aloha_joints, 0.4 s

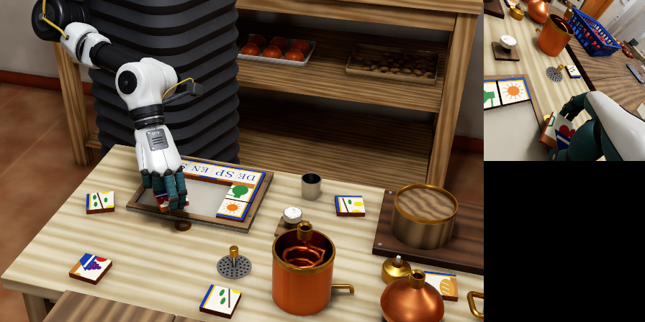R joints -6 26 92 4 -55 38, 410 -435 820, 0 0 -100, 87 -49 0, 51, tips 15 13 125, 24 79 125, 6 79 125, -10 42 56, -22 41 51. Torso joints 449. Base. Camera 1154 -1146 1579, -52 65 -56, 78 62 0
[-0.102, 0.459, 1.603, 0.074, -0.958, 0.666, 0.53, 0.015, 0.013, 0.125, 0.024, 0.079, 0.125, 0.006, 0.079, 0.125, -0.010, 0.042, 0.056, -0.022, 0.041, 0.051, 0.449, 0.000, 0.000, 0.000]

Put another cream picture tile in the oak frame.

[0.055, 0.145, 1.493, -0.429, -1.218, 1.103, 0.37, 0.016, 0.026, 0.123, 0.023, 0.073, 0.125, 0.006, 0.073, 0.124, -0.010, 0.042, 0.056, -0.021, 0.041, 0.051, 0.449, 0.000, 0.000, 0.000]
